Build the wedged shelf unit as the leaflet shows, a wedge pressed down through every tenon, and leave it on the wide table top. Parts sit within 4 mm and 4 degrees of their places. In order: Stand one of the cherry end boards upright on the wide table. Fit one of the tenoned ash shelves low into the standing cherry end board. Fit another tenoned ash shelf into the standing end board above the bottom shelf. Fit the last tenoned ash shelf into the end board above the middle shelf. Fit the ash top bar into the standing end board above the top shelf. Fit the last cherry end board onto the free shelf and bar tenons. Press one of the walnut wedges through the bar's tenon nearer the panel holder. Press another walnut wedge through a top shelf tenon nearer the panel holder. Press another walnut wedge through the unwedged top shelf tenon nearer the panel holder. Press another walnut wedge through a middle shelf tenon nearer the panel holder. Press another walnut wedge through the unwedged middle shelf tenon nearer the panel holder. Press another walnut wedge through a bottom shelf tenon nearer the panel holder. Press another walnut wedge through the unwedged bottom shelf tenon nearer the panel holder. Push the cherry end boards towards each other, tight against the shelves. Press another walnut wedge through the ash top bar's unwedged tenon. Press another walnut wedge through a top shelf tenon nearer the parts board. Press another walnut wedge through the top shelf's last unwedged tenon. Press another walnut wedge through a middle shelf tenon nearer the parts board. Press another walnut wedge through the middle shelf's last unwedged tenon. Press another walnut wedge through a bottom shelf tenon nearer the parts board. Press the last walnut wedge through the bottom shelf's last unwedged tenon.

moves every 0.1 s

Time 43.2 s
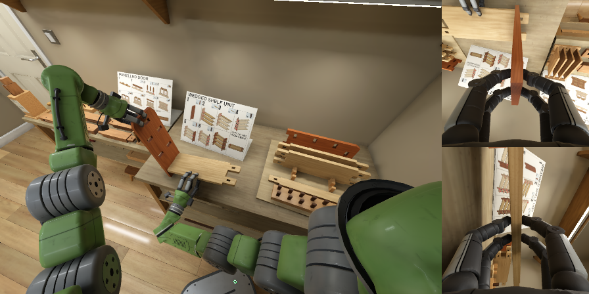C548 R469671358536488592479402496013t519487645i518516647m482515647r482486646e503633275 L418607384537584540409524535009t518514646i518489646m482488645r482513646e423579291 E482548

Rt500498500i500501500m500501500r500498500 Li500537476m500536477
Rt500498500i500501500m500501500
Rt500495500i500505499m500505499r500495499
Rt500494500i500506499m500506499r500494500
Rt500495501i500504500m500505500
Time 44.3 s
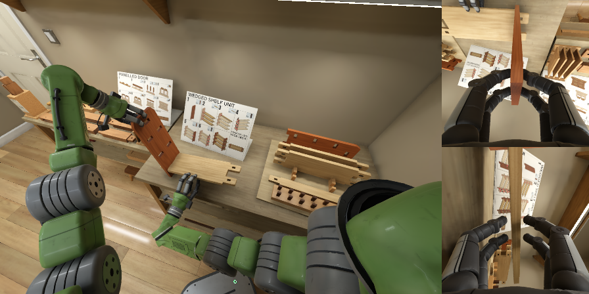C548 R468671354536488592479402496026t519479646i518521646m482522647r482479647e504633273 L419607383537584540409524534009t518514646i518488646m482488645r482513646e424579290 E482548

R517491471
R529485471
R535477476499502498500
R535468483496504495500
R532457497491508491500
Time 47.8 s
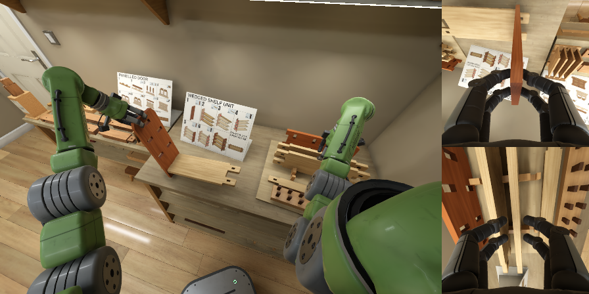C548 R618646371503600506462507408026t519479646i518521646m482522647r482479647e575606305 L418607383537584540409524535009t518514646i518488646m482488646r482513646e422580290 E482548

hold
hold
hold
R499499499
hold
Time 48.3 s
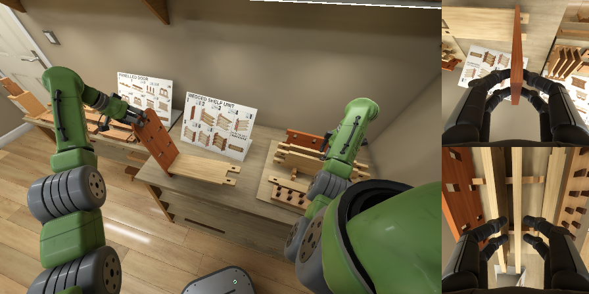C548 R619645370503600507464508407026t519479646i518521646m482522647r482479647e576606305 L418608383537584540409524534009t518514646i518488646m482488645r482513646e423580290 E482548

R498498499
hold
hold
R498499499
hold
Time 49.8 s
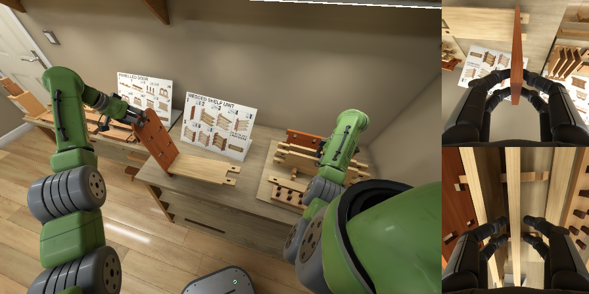C548 R618657370502600507463507407026t519479646i518521646m482522647r482479647e575613304 L418608383537584540409524534009t518514646i518488646m482488646r482513646e423580290 E482548

R499500498
hold
hold
Rt500502500i500498500m500497500r500503500
Rt500504500i500495500m500495500r500505500
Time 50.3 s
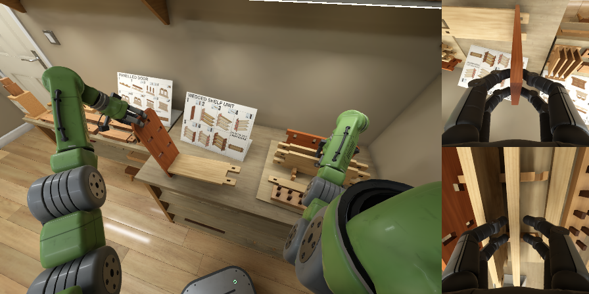C548 R618658370502600507463507407024t519480646i518521646m482521647r482480646e575613304 L418607383537584540409524534009t518513646i518488646m482488646r482513646e423579290 E482548

Rm500495500
Rt500504501i500495500m500495500r500505500
Rt500504501i500495500m500495500r500505500
Rt500504500i500495500m500495500r500505500
Rt500506500i500495500m500495500r500501500
R499499499t500507497i500491496m500491496r500509496
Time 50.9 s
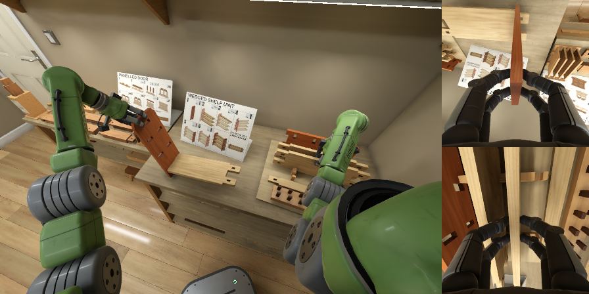C548 R618657370502600507463507407013t519485647i518515647m482515647r482485647e575613304 L418607383537584540409524534009t518513646i518488646m482488646r482513646e423580290 E482548

Rt500517492i500476488m500476488r500524488
Rt500526484i500464477m500463476r500537477
R499498499t500528483i500462475m500462475r500539475 L499505498
R499493499t500527484r500537476 L499505498
R499487499 L500506499
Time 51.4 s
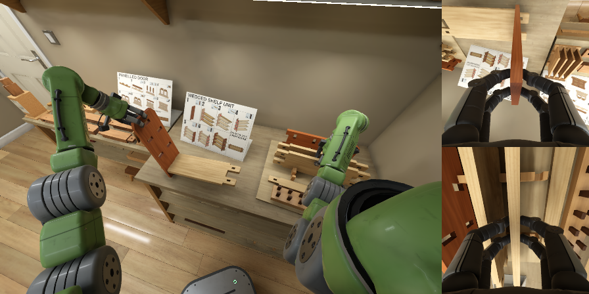C548 R618658370502600506463507407009t519488646i518513646m482513646r482488646e574613304 L418607383537584540409524534009t518513646i518488646m482488646r482513646e423579290 E482548

R499477499 L500506500
R496469497503500499500 L501506501498500500500
R489459490509500497500 L502506502
R481454482515501495500 L502506501498501501500
R475451474520502493500 L502506499
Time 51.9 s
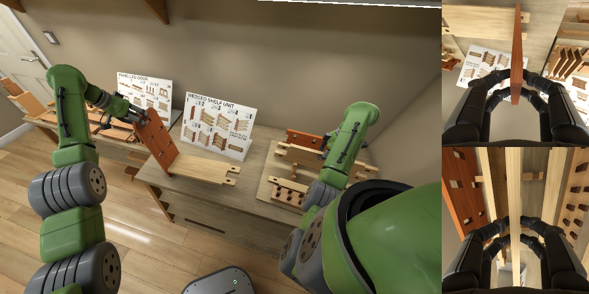C548 R615643368505599515463516408009t519488646i518513646m482513646r482488646e570611297 L419608385537585539409524534009t518513646i518488646m482488646r482513646e423578292 E482548

R471450471522504493500 L502506499499500501500
R475459476519513498500e478513468 Le502502502
R481471485514522505500 L501507500
R487483493510530512500
R490489498508536517500
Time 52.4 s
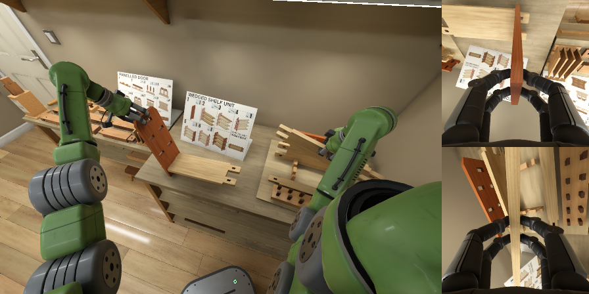C548 R604622358517589543444545431009t519488646i518513646m482513646r482488646e560615282 L420607386535585539409523534009t518513646i518488646m482488646r482513646e424577294 E482548

R491493498508538519500
R491492498508538519500e495493495
R491492498507537519500e497497498
R491492498507538518500e498498501
R491493498508538518500
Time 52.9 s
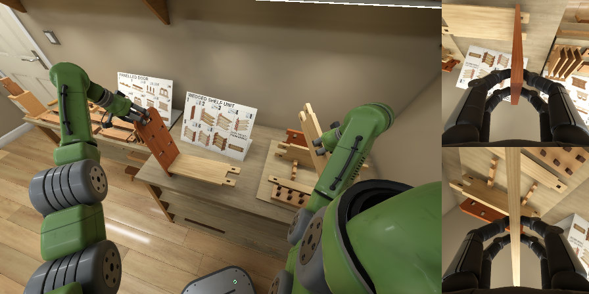C548 R599618357517588543402519500009t519488646i518513646m482513646r482488646e557612280 L420607386535585539409523534009t518514646i518488645m482488646r482513646e424577293 E482548

R490493498508538517500
R489493498508539515500
R488494499508540513500
R488494500509541511500
R487493500510541509500
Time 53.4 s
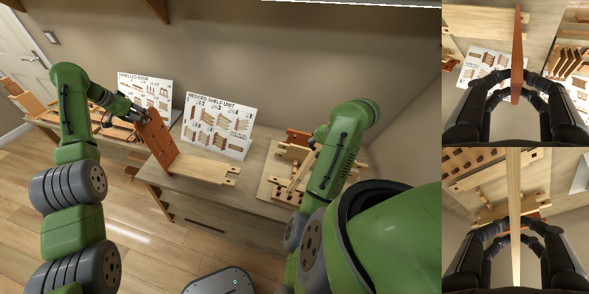C548 R594616357524588542422492562009t519488646i518513646m482513646r482488646e552609277 L420607386535585539409523534009t518514646i518488645m482488646r482513646e424577293 E482548

R485492499512540508500
R482492499513537507500
R472494502513530505500
R459497504512523504500
R444499505512514502500
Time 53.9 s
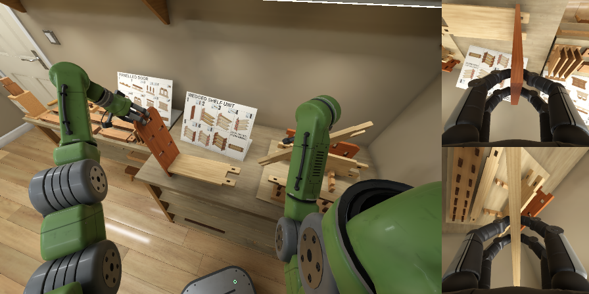C548 R581613358541582539481466592009t519488646i518513646m482513646r482488646e546611275 L420607386535585539409522534009t518514646i518488645m482488646r482513646e424577293 E482548

R434500505511507500500
R429500501511504499500
R428499496513503499500
R429498489515502500500
R433500485517502501500t500525486i500462475m500462475r500536477
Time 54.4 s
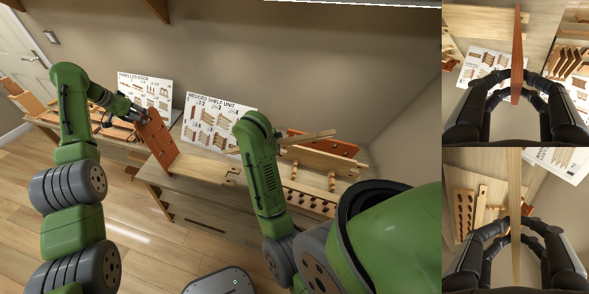C548 R544613357546571553489445583009t519488646i518513646m482513646r482488645e540614267 L420607386535585539409523534009t518514646i518488645m482488646r482513646e424577293 E482548

R441512484520504499500
R447526486525506497500
R450536491531505495500
R449539496535501494500
R443533498535493494500
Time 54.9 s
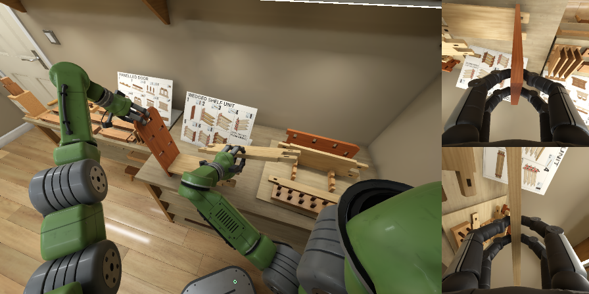C548 R515625352554534577489412547009t519488646i518513646m482513646r482488645e540626261 L420607386535585539409523534009t518514646i518488645m482488646r482513646e424577293 E482548

R437525498532486494500
R439520497526484495500
R446518498519485496500
R459517501511490497500
R472517504505495499500
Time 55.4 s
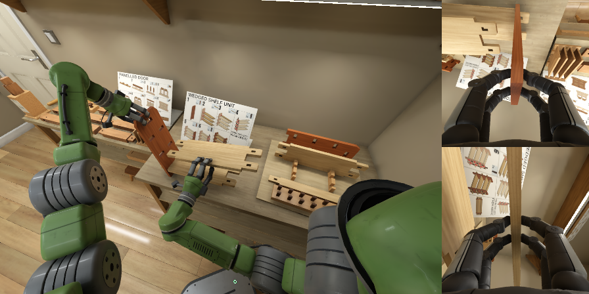C548 R485635352535495593477403503009t519488646i518513646m482513646r482488645e533633263 L420607386536585539409523534009t518514646i518488645m482488646r482513646e425577293 E482548

R484513505
R492508504
R498503502
R501501501501500499500
hold
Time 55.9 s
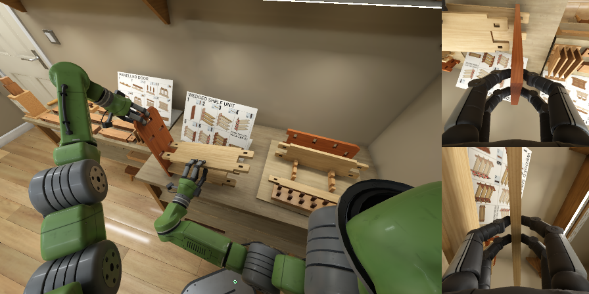C548 R480640353534494594477403502009t519488646i518513646m482513646r482488645e529634265 L420607386536585539409523534009t518514646i518488645m482488646r482513646e425577293 E482548

hold
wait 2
R501499500
R502499501
hold
Ri500461474m500461474r500535478
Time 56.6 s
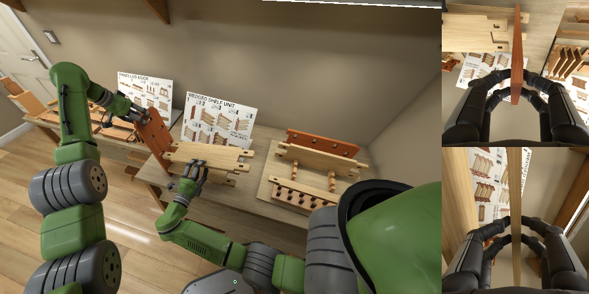C548 R480640354534493594476403502009t519488646i518513646m482513646r482488645e529634265 L420607386536585539409523534009t518514646i518488645m482488646r482513646e424577293 E482548

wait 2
R498500501
R496501502500501500500
R494502504500502501500
R492502505499502501500 Lt500474486m500537477r500461474
R491502504
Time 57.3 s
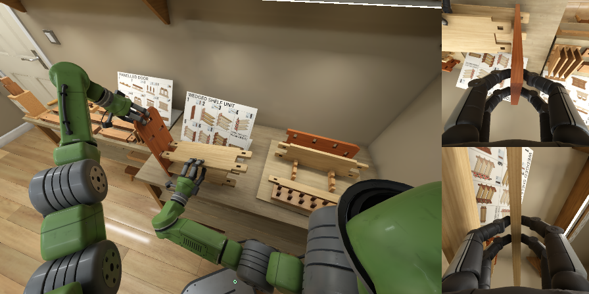C548 R477641355536495593478403503009t519488646i518513646m482513646r482488645e525634266 L420607386536585539409523534009t518514646i518488645m482488646r482513646e425577293 E482548

R492501503
R493501503
R494501503
R495500502
R497500501
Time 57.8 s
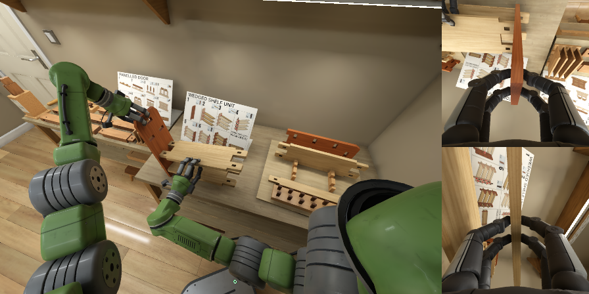C548 R473642357536495593478403504009t519488646i518513646m482513646r482488645e520633268 L420607386536585539409523534009t518514646i518488645m482488646r482513646e425577293 E482548

R499500500
hold
hold
R496499501
R491500503
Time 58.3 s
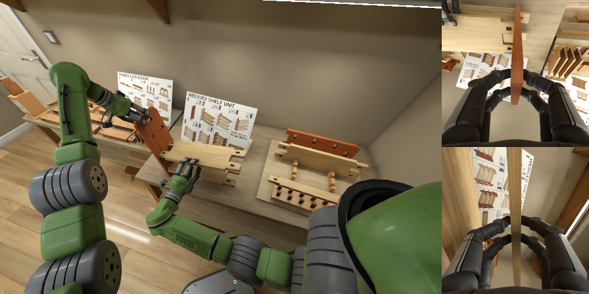C548 R472643357536496593478403504009t519488646i518513646m482513646r482488645e519633269 L420607386536585539409523534009t518514646i518488645m482488646r482513646e424577293 E482548

R486502506i500461473r500535479
R483503507
R484503506
R487503504
R492503503501500501500
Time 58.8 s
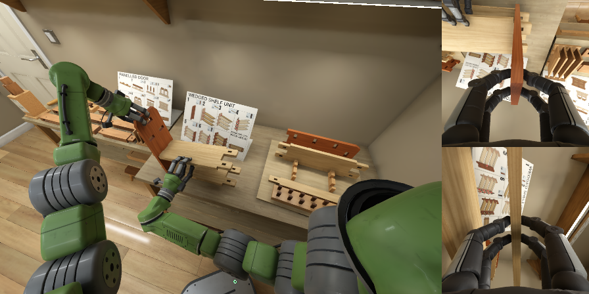C548 R464645361536495593478403504009t519488646i518513646m482513646r482488645e511631272 L420607386536585539409523534009t518514646i518488645m482488646r482513646e425577293 E482548

R495503502501500502500
R498505501502499504500
R498506501502499505500
R498505501502499504500
R497504501501499503500
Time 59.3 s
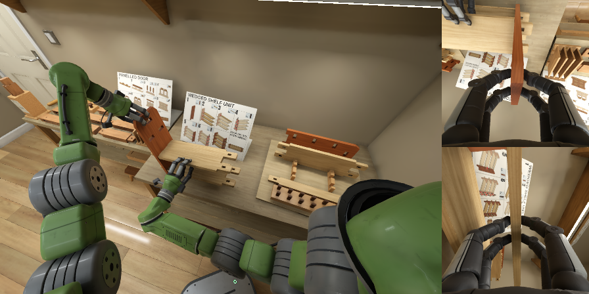C548 R463647361537495593483401501009t519488645i518513646m482513646r482488645e508631273 L420607386535585539409522534009t518514646i518489645m482488646r482513646e424577294 E482548

R497502501501500502500
hold
Rt500524487m500460473r500534480
hold
R497502501t500519491i500469482m500468482r500527487
Rt500507497i500488495m500488495r500510496
Rt500499500i500501500m500501500r500500501
Rt500499500i500501500r500499500
